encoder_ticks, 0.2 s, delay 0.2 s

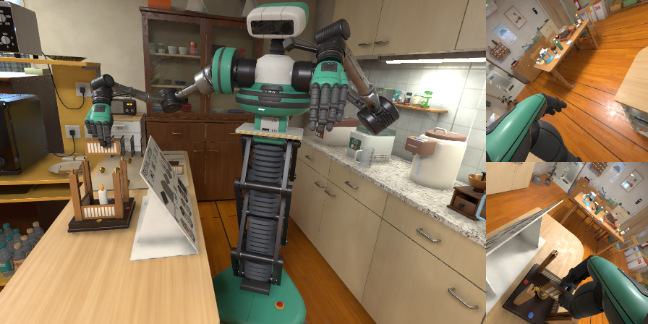R joints -14 58 34 93 83 -79 -40, 386 -521 1100, -2 0 -100, 89 45 -1, 1, tips 15 37 124, 23 53 125, 6 53 125, -10 43 56, -22 42 51. L joints 62 33 -35 103 41 -103 37, 535 167 1268, 0 0 -100, -100 0 0, 96, tips 15 12 123, 21 -106 124, 4 -106 125, -13 -107 122, -28 -104 102. Torso joints 435. Base. Camera 1182 142 1367, -93 -20 -32, -23 97 6
1889,2708,2430,3111,2988,1151,1593,1,15,37,124,23,53,125,6,53,125,-10,43,56,-22,42,51,2748,2419,1648,3217,2515,876,2474,96,15,12,123,21,-106,124,4,-106,125,-13,-107,122,-28,-104,102,435,0,0,2048

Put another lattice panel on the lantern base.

1874,2675,2433,3113,2974,1178,1571,0,16,48,120,22,46,123,5,47,122,-11,43,55,-21,41,51,2748,2419,1648,3217,2515,877,2473,96,15,12,123,21,-106,124,4,-106,125,-13,-107,122,-28,-104,102,435,0,0,2048
